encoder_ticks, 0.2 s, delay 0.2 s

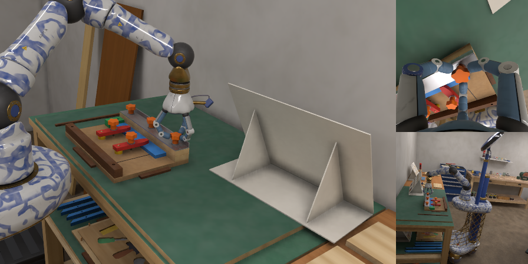R joints -37 50 -64 98 49 64 110, 541 -45 89, 1 0 -100, -88 -48 -1, 35, tips 0 -26 132, 22 7 132, -22 16 133. Torso joints 531. Base. Camera -126 -945 593, 59 71 -39, 79 -61 8
1625,2616,1324,3161,2610,2782,3301,35,0,-26,132,22,7,132,-22,16,133,531,0,0,2048

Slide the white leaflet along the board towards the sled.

1625,2616,1323,3160,2610,2782,3301,43,0,-29,133,26,14,133,-26,15,133,531,0,0,2048
